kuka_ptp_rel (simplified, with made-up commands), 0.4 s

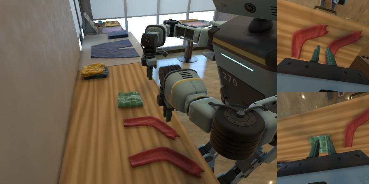R joints 118 70 -92 124 92 -91 54, 402 -328 982, 0 0 -100, 2 100 0, 24. L joints 110 12 -90 102 -94 90 -90, 415 -18 941, 0 0 -100, 1 100 0, 20. Torso joints 437. Base. Camera 652 506 1445, -18 -82 -55, -97 24 -4

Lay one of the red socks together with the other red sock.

R: PTP_REL {A1 -0.48, A2 -2.72, A3 0.14, A4 -1.27, A5 -0.16, A6 0.28, A7 1.44}
R: GRIP(27.1)
L: PTP_REL {A1 -0.07, A2 1.43, A3 0.03, A4 1.62, A5 -0.04, A6 0.04, A7 1.69}
L: GRIP(29.3)
SET_base({forward 0.1, left -0.3, turn_left 0.00})
